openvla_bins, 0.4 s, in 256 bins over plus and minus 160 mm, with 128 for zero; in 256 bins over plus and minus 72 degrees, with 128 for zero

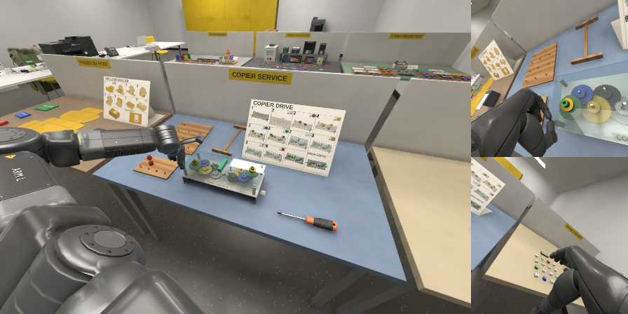R 575 289 217, 26 47 84, 50 -81 30, 96, tips 15 -12 123, 21 106 124, 4 106 125, -13 107 122, -28 104 102. L -221 37 737, 1 80 60, 24 58 -77, 0, tips 17 -35 107, 19 -53 109, 7 -44 67, -10 -42 60, -22 -41 54. Base. Head 37 38. Camera 596, -2 -77 -64

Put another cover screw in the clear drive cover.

128 128 128 128 128 128 255 128 128 128 128 128 128 128 128 128 128 128 128 128 128 128 128 130 129 128 128 128 0 128 128 128 128 128 128 128 128 128 128 128 128 128 128 128 128 128 128 128 128
